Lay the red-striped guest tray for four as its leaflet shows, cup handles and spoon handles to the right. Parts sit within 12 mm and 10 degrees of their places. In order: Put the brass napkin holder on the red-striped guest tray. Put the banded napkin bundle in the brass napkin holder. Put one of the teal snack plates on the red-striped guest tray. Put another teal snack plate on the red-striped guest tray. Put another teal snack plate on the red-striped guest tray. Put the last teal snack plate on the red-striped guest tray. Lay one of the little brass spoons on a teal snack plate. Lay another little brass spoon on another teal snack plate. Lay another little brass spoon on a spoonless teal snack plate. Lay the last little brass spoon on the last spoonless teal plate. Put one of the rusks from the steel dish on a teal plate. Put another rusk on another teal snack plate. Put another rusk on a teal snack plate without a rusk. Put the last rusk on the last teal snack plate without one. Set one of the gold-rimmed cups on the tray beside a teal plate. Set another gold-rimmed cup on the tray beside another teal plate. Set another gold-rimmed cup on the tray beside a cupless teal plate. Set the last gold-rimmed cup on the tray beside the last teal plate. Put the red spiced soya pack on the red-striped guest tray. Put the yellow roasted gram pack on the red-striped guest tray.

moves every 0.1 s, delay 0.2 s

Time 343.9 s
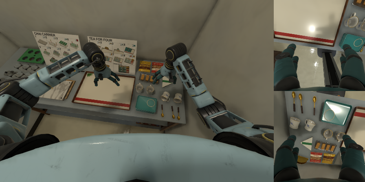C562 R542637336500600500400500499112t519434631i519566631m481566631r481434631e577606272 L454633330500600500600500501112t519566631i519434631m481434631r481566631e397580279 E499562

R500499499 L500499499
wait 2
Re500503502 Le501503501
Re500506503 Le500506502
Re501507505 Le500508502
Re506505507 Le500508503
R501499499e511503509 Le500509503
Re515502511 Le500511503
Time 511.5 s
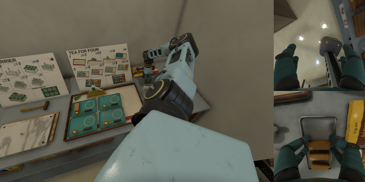C549 R519647407500600500482500598047t519468631i519531631m481539631r481462631e546553347 L399596181500600500518500598112t519566631i519434631m481434631r481566631e437556116 E433549

hold
Rt500502500
hold
hold
hold
hold
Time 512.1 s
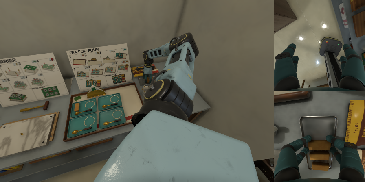C549 R519647406500600500482500598034t519473630i519524630m481537631r481463631e546553346 L399596181500600500518500598112t519566631i519434631m481434631r481566631e437556116 E433549

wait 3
R499489498
R496478496
R488467489
R479464480500499501500
R467467470
R459473463500498500500
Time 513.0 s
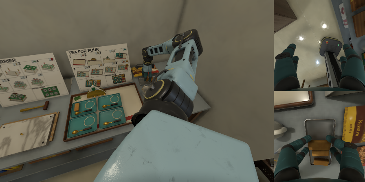C549 R517640404500600500482500598034t519473630i519524630m481537631r481463631e548549345 L399596181500600500518500598112t519566631i519434631m481434631r481566631e437556116 E433549

R454480459
R452485457
R451489456499499501500
R450491456
R450492455499498501500
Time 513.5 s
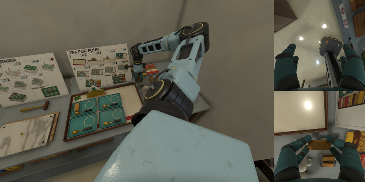C549 R498630388500600501480499598034t519473630i519524630m481537631r481463631e551543343 L399596181500600500518500598112t519566631i519434631m481434631r481566631e437556116 E433549

R450494455
R450495455
R450497456499499500500
R450497456
R450498456500498500500
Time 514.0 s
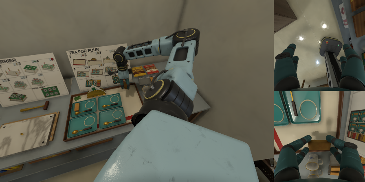C549 R475627368500600501478499598034t519473630i519524630m481537631r481463631e546548346 L399596181500600500518500598112t519566631i519434631m481434631r481566631e437556116 E433549

R450499456500498501500
R451500456e457536507
R451501456500499501500e452535503
R451501456
R451502456500498501500
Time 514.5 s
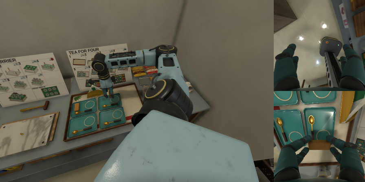C549 R453626349500600500476500597034t519473630i519524630m481537631r481463631e531564351 L399595181500600500518500598112t519566631i519434631m481434631r481566631e437555116 E433549

R450503456
R451505456
R451506455500499500500
R451508456500498501500
R452511457
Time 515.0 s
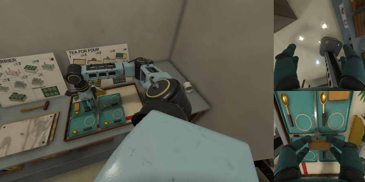C549 R431628329500600500474500597034t519473630i519524630m481537631r481463631e508579348 L399596181500600500518500598112t519566631i519434631m481434631r481566631e437556116 E433549

R454515459e451509472
R458519462500499501500
R468523471
R479524480500499501500
R490517490
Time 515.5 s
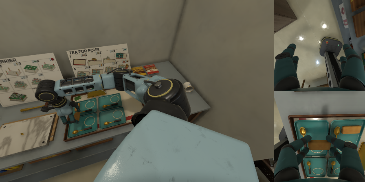C549 R410635311501600500472500596034t519473630i519524630m481537631r481463631e484585336 L399596181500600500518500598112t519566631i519434631m481434631r481566631e438555116 E433549

R497509497
hold
hold
hold
hold
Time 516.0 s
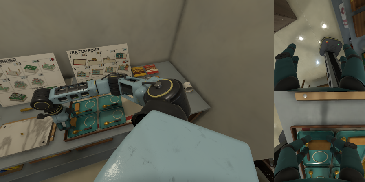C549 R406640307500600500472500596034t519473630i519524630m481537631r481463631e479587331 L399596181500600500518500598112t519566631i519434631m481434631r481566631e438555116 E433549

hold
hold
R502500501
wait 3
R502505501
R502511501
R502513501
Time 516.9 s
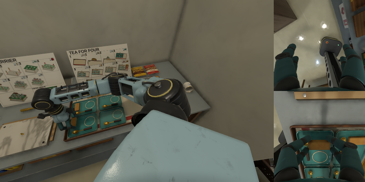C549 R406640308500600500472500596034t519473630i519524630m481537631r481463631e479587331 L399596181500600500518500598112t519566631i519434631m481434631r481566631e438555116 E433549

R501511500
R501506500
hold
Rt500496501i500504501m500494500r500506500
R501500500t500490501i500512501m500499500r500499500
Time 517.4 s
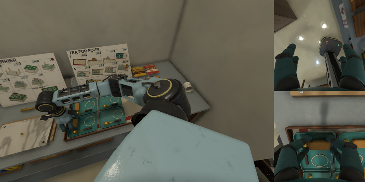C549 R406645308500600500472500596034t519473630i519524630m481537631r481463631e479589330 L399596181500600500518500598112t519566631i519434631m481434631r481566631e438555116 E433549

Rt500487501i500517501m500504500r500496500
R501500500500499500500t500489500m500504500r500495500
Ri500509500m500504500r500496500
Rr500498500
Rm500501500
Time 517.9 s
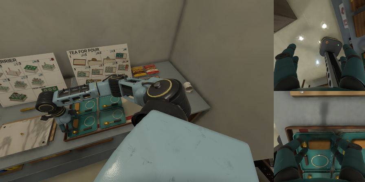C549 R406645308500600500471500596063t518460631i519539631m481540631r481459631e479589330 L399596181500600500518500598112t519566631i519434631m481434631r481566631e438555116 E433549

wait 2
R503486502
R506472504500501500500t500498500i500502500m500502500r500499500
R517462513
R529461524500501500500t500499500
R541468534500501500500r500499500e538486531
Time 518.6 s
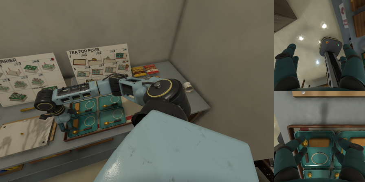C549 R407641308500600500471500596067t518458631i519541631m481542631r481458631e480588331 L399596181500600500518500598112t519566631i519434631m481434631r481566631e438555116 E433549

R549476540e546484532
R552483543499501499500
R554487543499502499500
R554490543
R554492543
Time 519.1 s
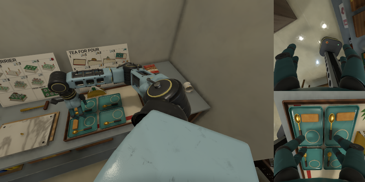C549 R423628322499600500472499596070t518457631i519543631m481543631r481457631e497581344 L399596181500600500518500598112t519566631i519434631m481434631r481566631e438555116 E433549

R554494544500501498500
R554495544
R554496544500501499500
R554497544
R554498543500502499500
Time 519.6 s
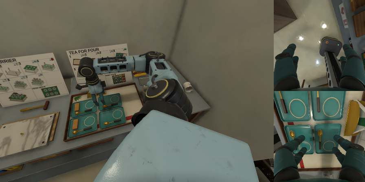C549 R446625341499600500474500597070t518457631i519543631m481543631r481457631e523571351 L399596181500600500518500598112t519566631i519434631m481434631r481566631e437555116 E433549

R554498543
R553499543
R554500543500501500500
R553501543e524471485
R553502543e520478486
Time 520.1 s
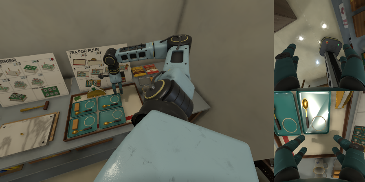C549 R470624361500600500476500597070t518457631i519543631m481543631r481457631e543552348 L399596181500600500518500598112t519566631i519434631m481434631r481566631e437556116 E433549

R553503543501501500500e517483487
R554504543501502499500e513489490
R554505542e509493493
R553507542
R553510542500501500500
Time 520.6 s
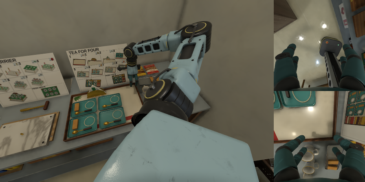C549 R493626381499600500478500597070t518457631i519543631m481543631r481457631e552541342 L399596181500600500518500598112t519566631i519434631m481434631r481566631e437556116 E433549

R552513541
R550518539501502500500
R546523536
R535527528501501499500
R523527518
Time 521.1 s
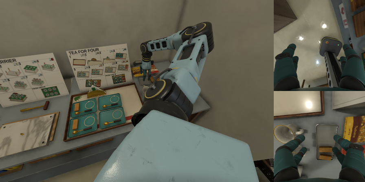C549 R516631399499600499479501598070t518457631i519543631m481543631r481457631e553543341 L399596181500600500518500598112t519566631i519434631m481434631r481566631e437556116 E433549

R511519508
hold
hold
hold
R500499499
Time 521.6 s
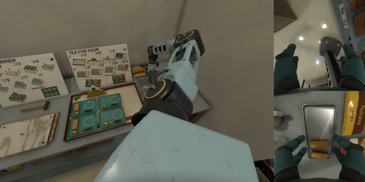C549 R526641408499600499480501598070t518457631i519543631m481543631r481457631e550549344 L399596181500600500518500598112t519566631i519434631m481434631r481566631e437556116 E433549

R501500500
R505505500
R510511501501501500500
R510515500
R507516500
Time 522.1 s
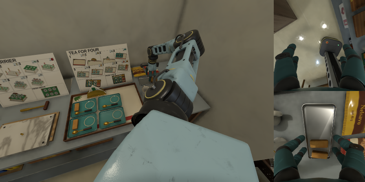C549 R527641408500600500480500598070t518457631i519543631m481543631r481457631e549549345 L399596181500600500518500598112t519566631i519434631m481434631r481566631e437556116 E433549

R504511499
hold
hold
Rt500505500i500495500m500495500r500505500
R500499499t500504500
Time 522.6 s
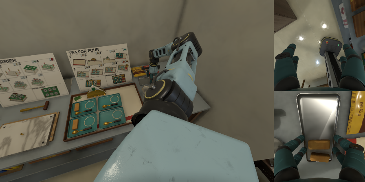C549 R529647408500600500481500598070t518457631i519543631m481543631r481457631e548552345 L399596181500600500518500598112t519566631i519434631m481434631r481566631e437556116 E433549

Rt500504500r500504500
Rt500503500i500496500m500496500r500504500
Rt500506500i500491500m500491500r500508500
R501500499t500501500i500499500m500499500r500501500
R501501499t500505500i500495500r500499500
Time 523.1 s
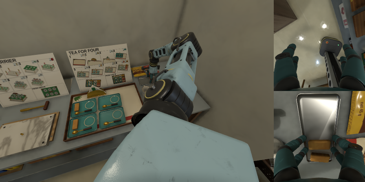C549 R529647408500600500481500598060t518462631i519538631m481539631r481462631e548552345 L399596181500600500518500598112t519566631i519434631m481434631r481566631e437556116 E433549

Rt500505500i500496500m500501500r500499500
R500501499i500495500
Rt500501500i500498500m500497500r500503500
Rt500503499i500494499m500492499r500509499
R501500499m500491499
